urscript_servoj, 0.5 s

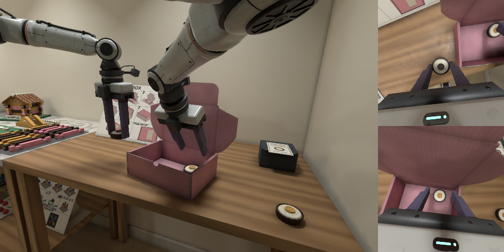R joints 102 22 -113 83 70 -57 71, 656 -101 93, 56 1 -83, 2 -100 0, 71. L joints 107 23 -111 75 107 -79 50, 562 136 120, 6 0 -100, 3 -100 0, 57. Torso joints 372. Base. Camera 181 -379 301, 83 51 -24, 53 -84 4
servoj([1.7758, 0.3781, -1.9717, 1.4544, 1.2224, -1.0007, 1.2331]) # right
rq_move(113) # right
servoj([1.8755, 0.3935, -1.9368, 1.3063, 1.8598, -1.3757, 0.8685]) # left
rq_move(142) # left
set_torso([0.372])
set_base([0.000, 0.000, 0.0000])

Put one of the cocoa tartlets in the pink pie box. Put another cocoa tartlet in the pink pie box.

servoj([1.8692, 0.4975, -1.8865, 1.3453, 1.5626, -1.1822, 0.8406]) # right
rq_move(107) # right
servoj([1.7883, 0.0435, -1.9045, 0.9508, 1.8843, -1.3988, 0.8800]) # left
rq_move(149) # left
set_base([0.000, 0.000, 0.0002])
